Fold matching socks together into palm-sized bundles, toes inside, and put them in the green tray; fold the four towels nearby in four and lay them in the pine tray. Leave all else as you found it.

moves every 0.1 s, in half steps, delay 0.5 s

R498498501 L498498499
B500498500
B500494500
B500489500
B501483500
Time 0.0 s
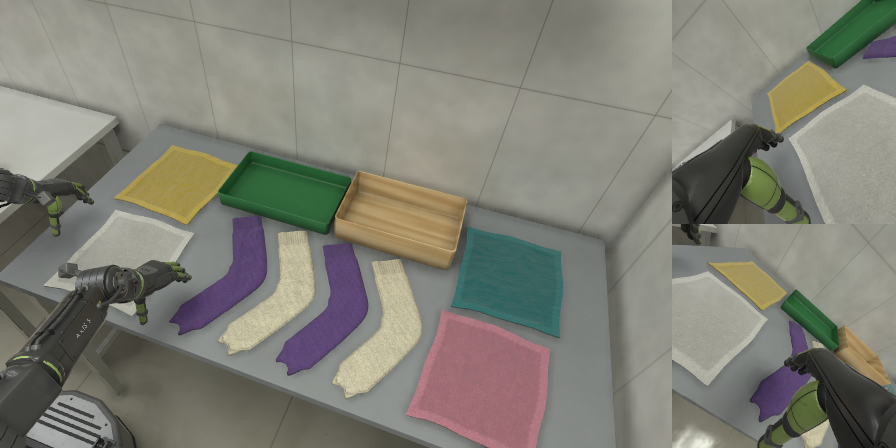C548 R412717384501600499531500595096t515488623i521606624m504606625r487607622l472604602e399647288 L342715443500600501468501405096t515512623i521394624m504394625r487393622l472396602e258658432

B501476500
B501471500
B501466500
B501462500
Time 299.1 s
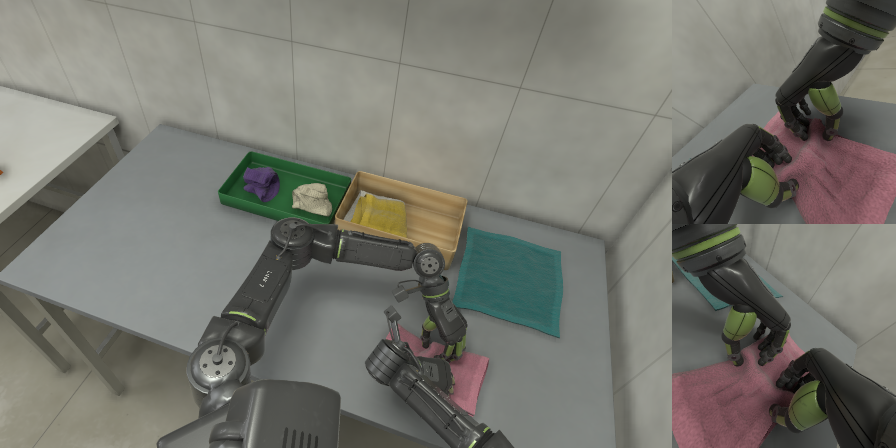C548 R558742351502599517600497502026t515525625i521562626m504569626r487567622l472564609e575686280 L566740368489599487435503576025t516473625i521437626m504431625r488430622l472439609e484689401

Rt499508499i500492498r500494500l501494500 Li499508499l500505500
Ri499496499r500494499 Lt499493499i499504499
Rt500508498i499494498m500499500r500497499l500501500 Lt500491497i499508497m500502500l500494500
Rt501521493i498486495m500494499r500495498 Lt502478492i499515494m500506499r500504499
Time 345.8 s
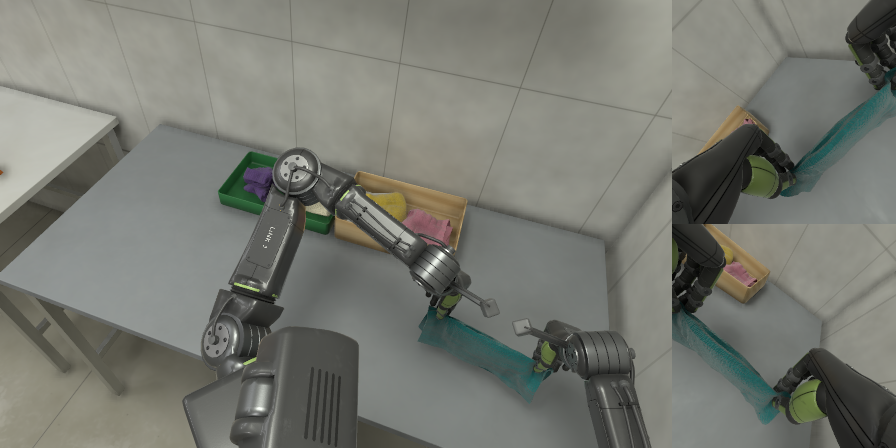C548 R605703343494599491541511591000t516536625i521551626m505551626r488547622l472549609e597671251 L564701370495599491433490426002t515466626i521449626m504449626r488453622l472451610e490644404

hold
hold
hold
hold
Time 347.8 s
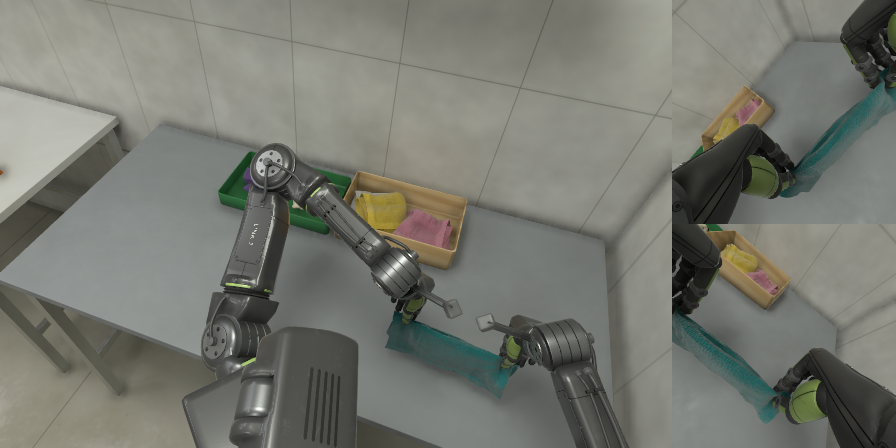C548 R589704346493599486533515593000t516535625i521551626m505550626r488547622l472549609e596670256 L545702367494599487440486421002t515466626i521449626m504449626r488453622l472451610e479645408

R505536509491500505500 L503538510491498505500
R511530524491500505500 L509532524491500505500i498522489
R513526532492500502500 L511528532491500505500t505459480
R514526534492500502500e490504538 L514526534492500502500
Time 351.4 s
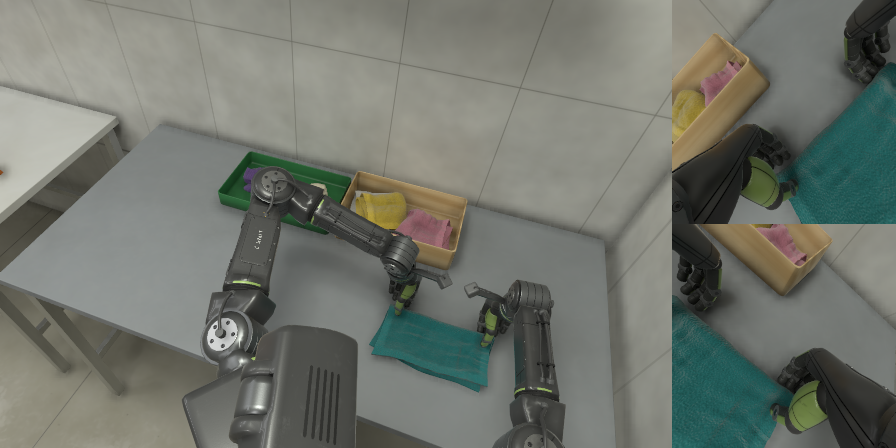C548 R596740377487594469523533592029t515525624i521569625m504569626r487567622l472569609e581687295 L551739396487594470449467420028t515475624i521431625m504432625r487433621l472430609e474668418

R505458509519500493500 L505456509517500493500
R499456498517500493500 L500456500516500491500
R496470495 L499472496511500495500
R497488497 L499488496
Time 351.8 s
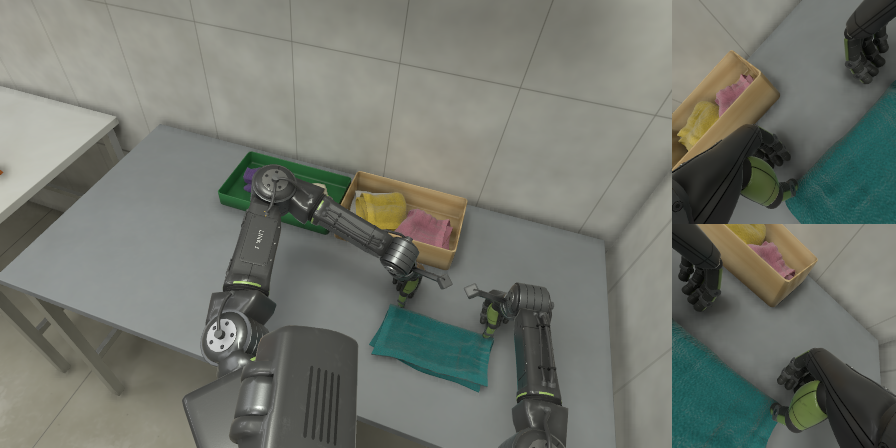C548 R598739383492598481524520595027t515526624i521568625m504568625r487567622l472570609e581687294 L553737402492598481448480417026t515474624i521433625m504433625r487432621l472430609e474666417

R498498499500500500500
hold
L499498498
hold
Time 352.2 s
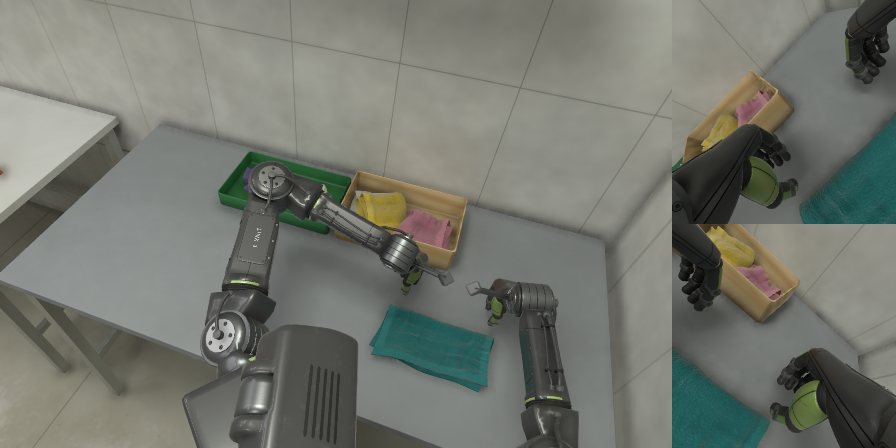C548 R600731386498600494525506597027t515526624i521568625m504568625r487567622l472570609e585684290 L555729406498600494447493415026t515474624i521433625m504433625r487432621l472430609e473664417

hold
hold
hold
L501498496
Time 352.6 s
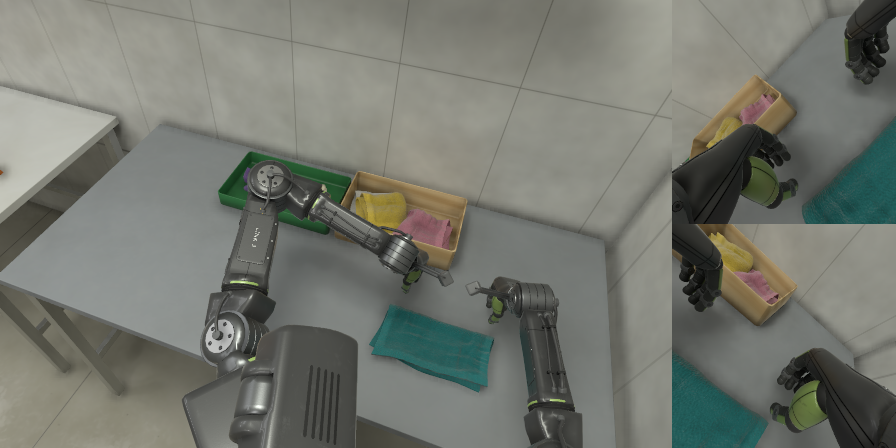C548 R600730386498600495525505597027t515526624i521568625m504568625r487567622l472570609e585683289 L555728406498600495447495415026t515474624i521433625m504433625r487432621l472430609e473663417

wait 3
R493498490500506500500t500488500i500512500m500512500r500511500l501510500 L502496499499510498500t500512500i500488500m500488500r500488500l500488500
R486498479502514501500t500481500i500519500m500515500r500518500l500518500 L504496501499520498500t500519500i500481500m500485500r500484501l500483501
R480496473502518501500m500515500 L504496499499524498500m500484500
R477496469503520503500m500510500r500511499 L506496498499528496500m500490500r500490500l501494500
R474496468503522503500l500503500 L510496497499530496500l500497499
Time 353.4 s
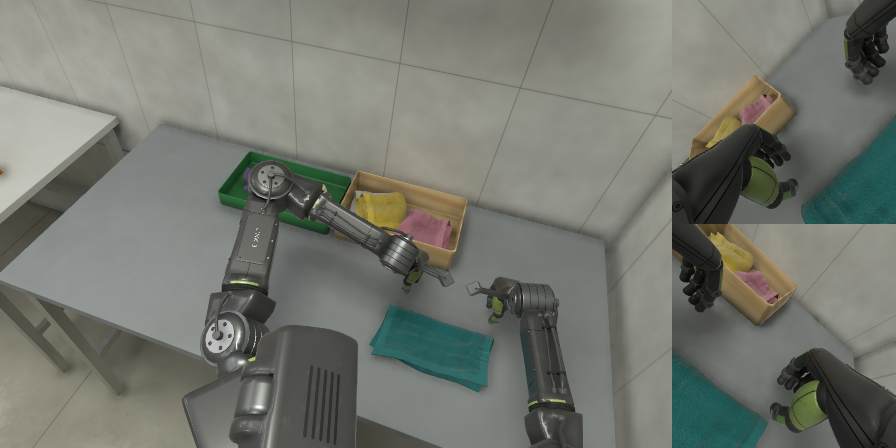C548 R600730386498600495525505597027t515526624i521568625m504568625r487567622l472570609e585683289 L555728405498600495447495415026t515474624i521433625m504433625r487432621l472430609e473663417

R472496468503524503500e512484478 L510496497499532496500l500498499
R471498471503526503500 L511496495499534496500
R469498471503526503500 L511496495498534494500e484502501
R470496473502524501500 L510496493496532495500e487500499
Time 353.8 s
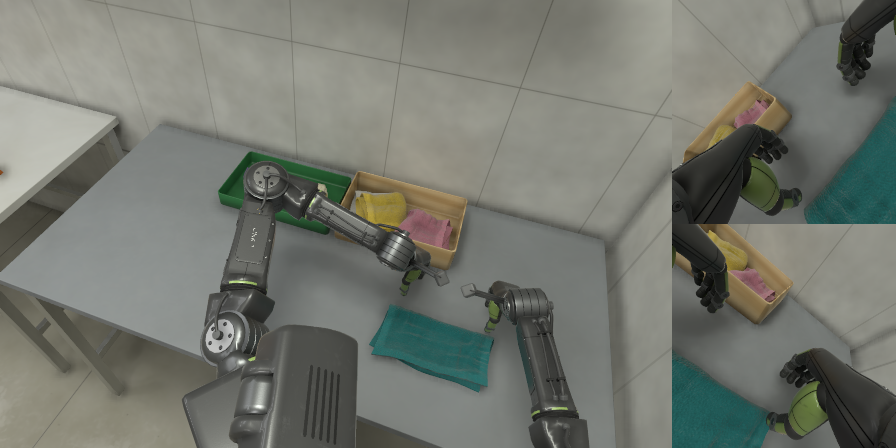C548 R597729383497600497533504594057t515511624i521584625m504581626r487583622l472586609e588683285 L556728406499600495437495422057t515489625i521416626m504419625r487418622l472413610e470664417

R470496473502524501500 L510496491497532497500e488504501
R470498475503524503500 L511496488497534497500
R471498477503524503500 L511494488497534497500
R471498479502524501500 L511496487497534497500
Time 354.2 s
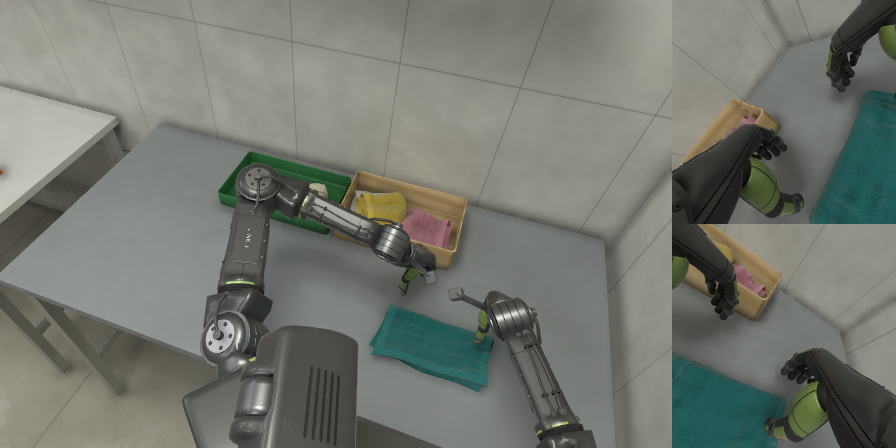C548 R591729377495600500549502587065t515507624i521586625m504587626r487587621l472589609e591680278 L558728405500600495420497440064t515493624i521414625m504414625r487413622l472411609e466667418

R470496482502524501500 L510496485497534497500
R470496482502524501500 L510496485497534497500
R470496483502524501500 L510496483498534499500
R472496483502526501500 L511496480498534499500
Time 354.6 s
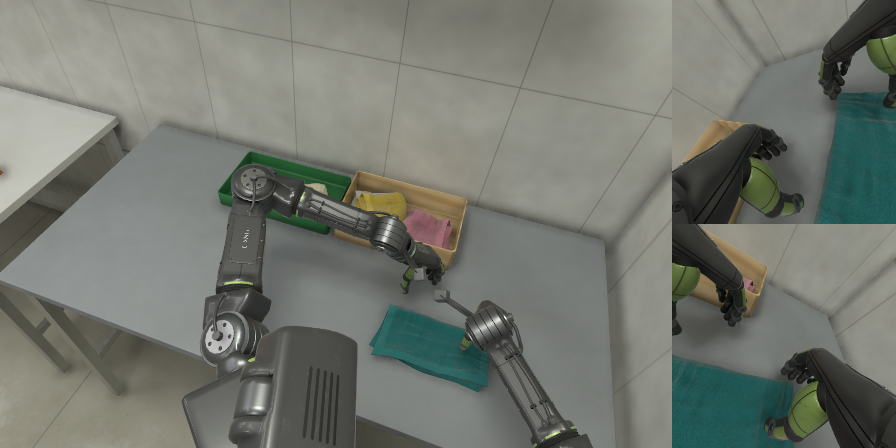C548 R584729372494600504564501576065t515507624i521586625m504587626r487587621l472589609e592678276 L561727404501600492407498462064t515493624i521414625m504414625r487413622l472411609e464667418

R473496485502526501500 L511496480498534499500
R471498487504524501500e491494519 L509496479497534497500
R474498489504522499500e488490522 L506496477495534497500
R474496489502524499500 L506496477496534499500
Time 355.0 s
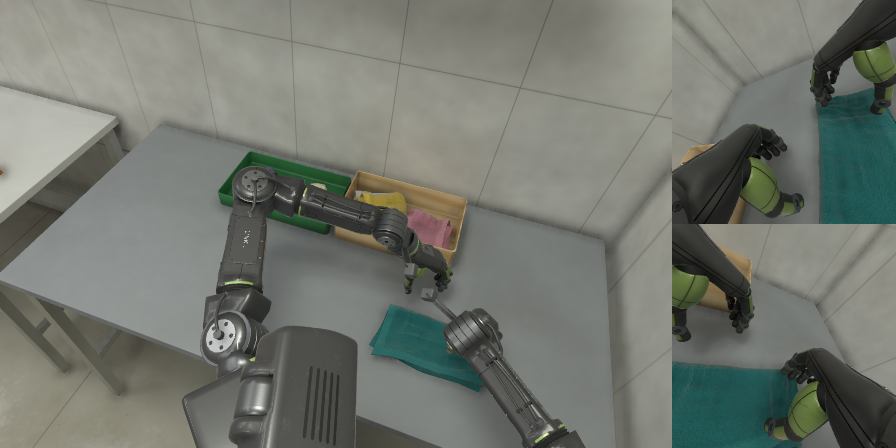C548 R578728368494600508577500563065t515507624i521586625m504587626r487587621l472589609e592678276 L563727401501599490401500487064t515493624i521414625m504414625r487413622l472411609e464669418

R474498489502524501500 L506498477498534501500
R476496490504524501500 L506494476498534499500e527504499
R476498490504524499500 L505496474496534499500
R477496492502524499500 L505496474496532499500
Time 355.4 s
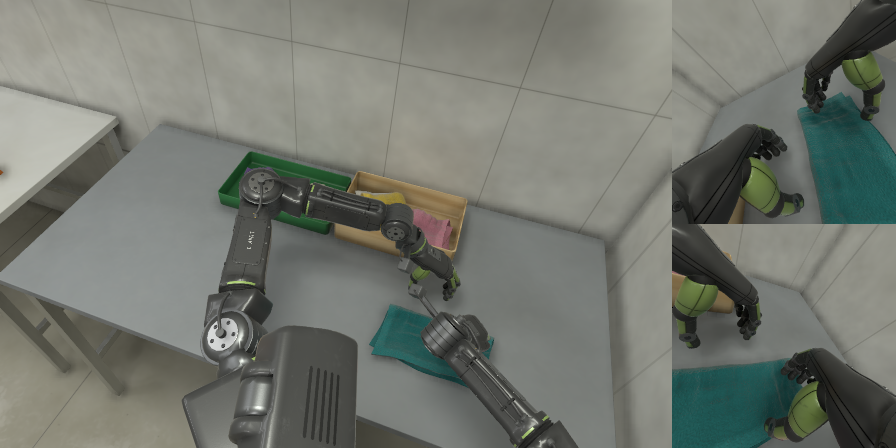C548 R572728366495599512588499547065t515507624i521586625m504587626r487587621l472589609e590677280 L566726397499599488401501513064t515493624i521414625m504414625r487413622l472411609e468671419

R479496491502522499500 L503498474498532501500
R481498493502522499500 L502496477498530501500
R484500494502520499500 L502498477498528501500
R487514499502520499500 L501512475498524501500
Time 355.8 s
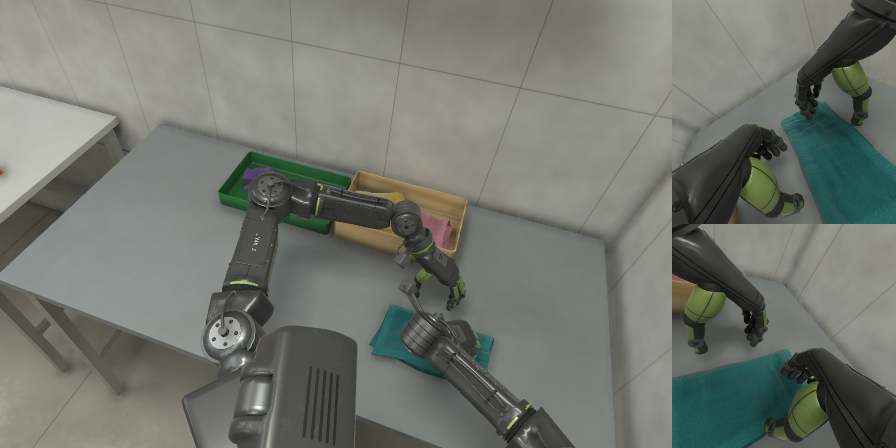C548 R567728364497599515595498530065t515507624i521586625m504587626r487587621l472589609e587676285 L567726392496599486408502538064t515493624i521414625m504414625r487413622l472411609e473673419

R490528503502520499500 L501528473498520501500
R495538504500516500500 L498538480500516500500e518514497
R496542501500510500500 L499542488500512500500e516516498
R498538499 L498538494e510518499
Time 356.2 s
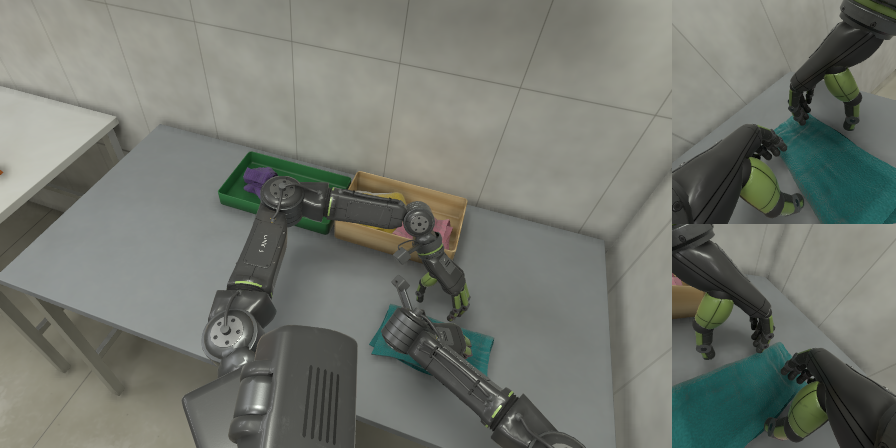C548 R562727363501598518599497513065t515507624i521586625m504587626r487587621l472589609e584677290 L568726387493599485419503559064t515493624i521414625m504414625r487413622l472411609e479675418

R499532498 L499532496e502512499
R499526498 L499524496e500510500
R499520498 L499518496
L499506498
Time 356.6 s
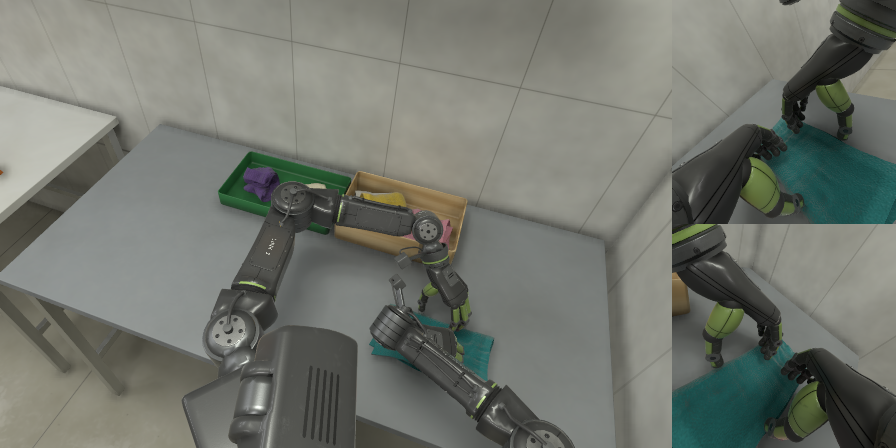C548 R560733364503598518600497499065t515507624i521586625m504587626r487587621l472589609e581681295 L568731383490598485430503571064t515493624i521414625m504414625r487413622l472411609e484678417

R499504498 L499504498
hold
Rt501500500
Rt501506500i500495500m500495500r500494501l500497500 Lt500495500i500505500m500505500r500505500l500506500
